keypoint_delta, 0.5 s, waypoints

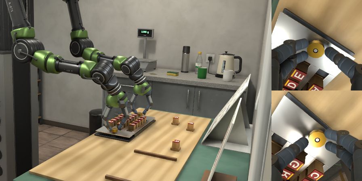R -69 386 1156, -5 100 -2, -92 -5 -40, 26, tips 0 -22 145, 12 21 147, -12 21 147. L 41 386 1413, -5 100 -1, 100 5 8, 26, tips 0 22 145, 12 -21 146, -12 -21 147. Base. Camera 442, 1 19 98, 100 -5 0

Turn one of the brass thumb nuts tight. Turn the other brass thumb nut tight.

R492494503461500531565501460t500497500i500505500m500504500 L492494505475500544550502445t500504500i500496500m500495500 B500500500
